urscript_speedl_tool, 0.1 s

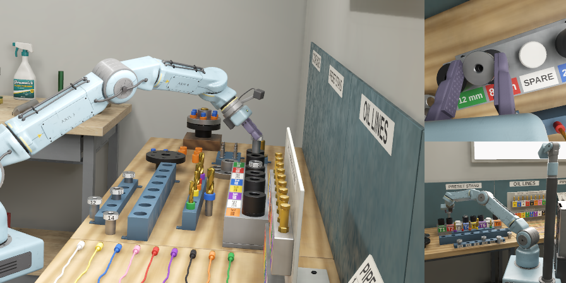R 147 377 1993, 69 71 -14, -20 0 -98, 35. Base. Camera 563, 1 20 98, 100 -6 0

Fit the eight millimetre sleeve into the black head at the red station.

speedl(in_tool([-0.028, 0.004, 0.026, 0.00, 0.00, 0.00]), a=5)
rq_move(255)
set_base([0.000, 0.000, 0.00])
